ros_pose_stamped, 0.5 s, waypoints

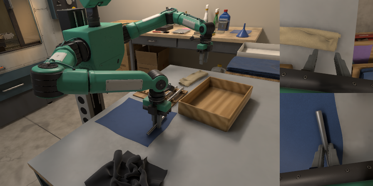R 593 -304 14, -1 -1 -100, 99 -12 -1, 11. L 650 324 100, 0 -1 -100, 35 94 0, 40. Base. Camera 858 -877 514, -45 76 -48, 87 48 -6
right_pose: {position: {x: 0.5934, y: -0.3042, z: 0.0136}, orientation: {x: 0.747, y: 0.664, z: -0.006, w: 0.000}}
right_gripper: {position: 0.0112}
left_pose: {position: {x: 0.6495, y: 0.3237, z: 0.0995}, orientation: {x: 0.177, y: 0.984, z: -0.002, w: 0.002}}
left_gripper: {position: 0.0401}
base: {forward: 0.0000, left: 0.0000, turn_left: 0.000}

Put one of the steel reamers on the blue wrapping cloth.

right_pose: {position: {x: 0.5935, y: -0.3042, z: 0.0136}, orientation: {x: 0.747, y: 0.664, z: -0.006, w: 0.000}}
right_gripper: {position: 0.0262}
left_pose: {position: {x: 0.6496, y: 0.3242, z: 0.0994}, orientation: {x: 0.174, y: 0.985, z: -0.001, w: 0.003}}
base: {forward: -0.0001, left: 0.0002, turn_left: 0.000}
